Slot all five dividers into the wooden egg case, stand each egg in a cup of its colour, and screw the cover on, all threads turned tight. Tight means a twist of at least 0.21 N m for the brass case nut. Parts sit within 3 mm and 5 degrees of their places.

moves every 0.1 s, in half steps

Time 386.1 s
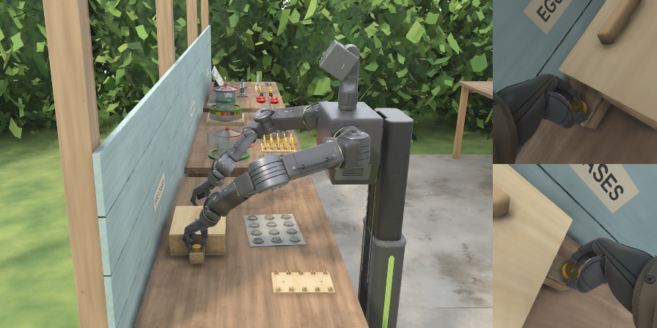C518 R454704730500600500401500511023t508522604i521557605m505556605r492537547l481535543e519628782 L457704646500600500595500468023t516480605i521445605m505444605r491464547l482465543e516618588

Rt501498500i499501500m500503500 Lt499501499i500497500
Rt501498500i500502500m500503500 Lt499501499i500497500m500498499
Rt502495500i500504500m500504500r500499501l500500501 Lt498503500i500495500m500496500r500501501l500501501
Rt503496501i500504500m500503500r500500503l500500502 Lt497502500i499496500m500496500l500500502
Rt503498501i500502500m500501500r500499504l500499503 Lt497501500i499498500r500501505l500501503
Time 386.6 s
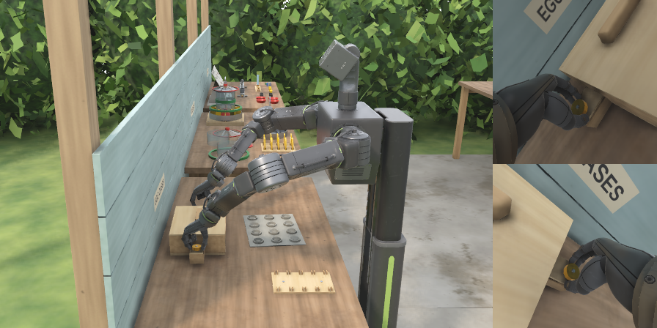C518 R454704730500600500401500512033t510516604i520561605m505562606r492536548l481535544e519627782 L457704646500600500594500467032t515484604i521439605m505440605r491465548l481465544e516617588

Rt503501501r500497504l501498505 Lt498499500r500501504l501502505
Rt502502500i500499500r500498505
Rl500500502 Lr501501503l500500502
Rl500500501 Ll500500501
Rr500500502l500500501 Lt499500500r500500502l500500501
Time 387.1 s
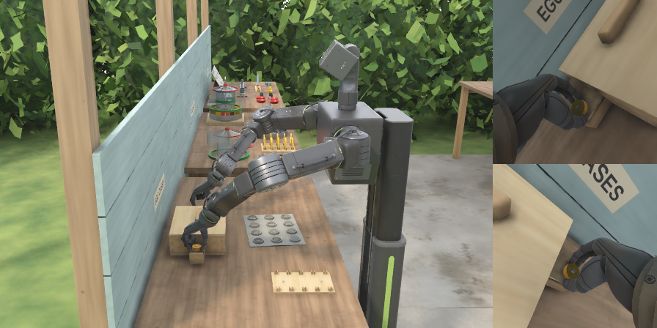C518 R454704730500600500401500512031t512518605i520561605m505562606r492534554l482533549e519627782 L457704646500600500594500467032t513483604i520439605m505439605r492467554l482467549e516617588

Rl501499502 Lr500500502l501501502
Rl500500501 L503498500500496500500
Rl500500501 L503500500500466500500r500500501
L503500500500430500500e491530520
L503500500500402500500
L502498499498390501500
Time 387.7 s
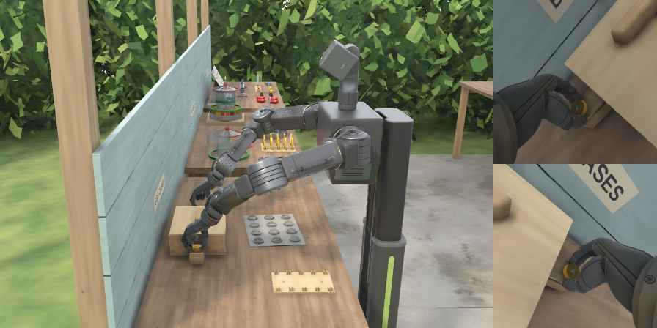C518 R454704730500600500401500512031t513518605i520561605m505562606r492534556l482533550e519627782 L457705646501600500600499494032t513483604i520439605m505439605r492467555l482468550e515621590

L502498499498384501500e471534565
L504498499498388501500e467516574
L504498499498420501500
L506498501498458501500t500498500i500503500m500502500e482492538
L504498499498488501500t500496500i500505500m500504500
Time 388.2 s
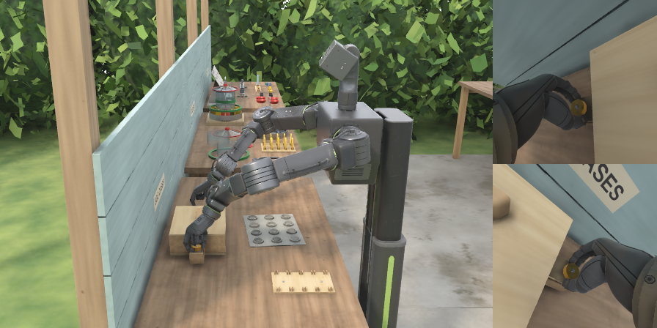C518 R454704730500600500401500512031t513518605i520561605m505562606r492534556l482533550e519627782 L457705646501600500585499553032t512483604i520439605m505439605r492467555l482468550e511624600

Lt500496500
L503498497500506500500t500496500i500505500m500504500
R502498499 L502498499500508500500t500501500i499500500m500504500
L502498499500514500500t500494499i499504499m500502499l500500499
L503498500500522500500t502480494i498510497m500508497r500500498l500500498
